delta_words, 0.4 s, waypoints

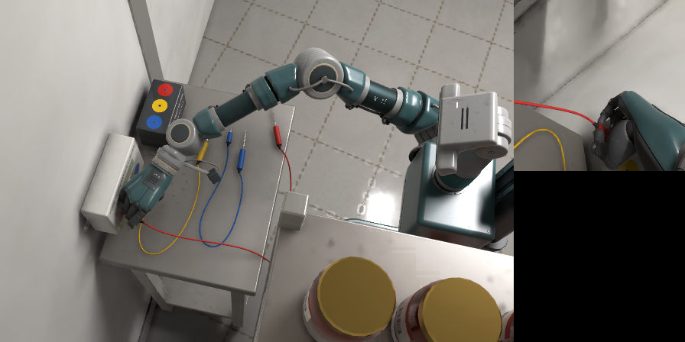R -236 1119 375, -46 79 -39, -33 -57 -75, 1, tips 16 35 106, 18 57 108, 6 45 63, -11 44 55, -22 42 50. Base. Camera 1211, 3 91 41, 100 -3 0

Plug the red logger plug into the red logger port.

R left 8 away 2 tipaway 0 close 1t503514493i503485489m500500500r500500500l499500500 B500500500
